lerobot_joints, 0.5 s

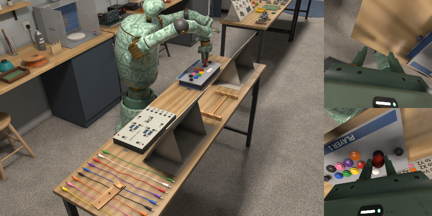R joints 136 -3 -126 84 -71 72 75, 514 29 100, 1 1 -100, 47 88 1, 34. L joints 105 56 -87 110 129 -114 91, 498 268 93, -1 0 -100, -2 -100 0, 60. Torso joints 206. Base. Camera 698 -1940 1035, -21 80 -56, 97 22 -5
{"right_j1.pos": 135.6, "right_j2.pos": -2.7, "right_j3.pos": -126.3, "right_j4.pos": 84.4, "right_j5.pos": -70.6, "right_j6.pos": 71.9, "right_j7.pos": 74.7, "right_grip.pos": 31, "left_j1.pos": 104.9, "left_j2.pos": 56.2, "left_j3.pos": -87.2, "left_j4.pos": 110.4, "left_j5.pos": 129.2, "left_j6.pos": -113.9, "left_j7.pos": 90.9, "left_grip.pos": 54, "t1.pos": 206.0, "forward.pos": 0.0, "left.pos": 0.0, "turn_left.pos": 0.0}

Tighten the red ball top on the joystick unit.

{"right_j1.pos": 137.2, "right_j2.pos": -3.6, "right_j3.pos": -128.5, "right_j4.pos": 84.8, "right_j5.pos": -67.1, "right_j6.pos": 69.2, "right_j7.pos": 106.3, "right_grip.pos": 22, "left_j1.pos": 104.9, "left_j2.pos": 56.2, "left_j3.pos": -87.2, "left_j4.pos": 110.3, "left_j5.pos": 129.2, "left_j6.pos": -113.9, "left_j7.pos": 90.8, "left_grip.pos": 54, "t1.pos": 205.9, "forward.pos": 0.0, "left.pos": 0.1, "turn_left.pos": 0.0}
